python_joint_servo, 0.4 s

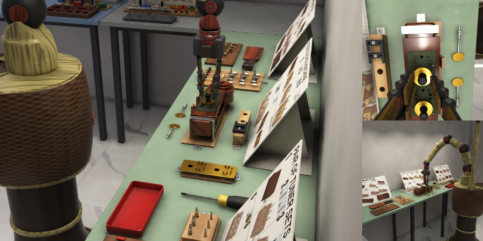R joints 11 16 36 91 0 37 104, 572 -102 133, 0 0 -100, -91 41 0, 28. Torso joints 264. Camera 243 -1487 779, 15 87 -47, 98 -17 0
arm.servo_j([0.187, 0.276, 0.624, 1.590, 0.001, 0.645, 1.807])
arm.gripper.move(0.028)
torso.move(0.264)

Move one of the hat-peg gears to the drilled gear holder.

arm.servo_j([0.188, 0.281, 0.627, 1.589, 0.000, 0.637, 1.806])
arm.gripper.move(0.000)
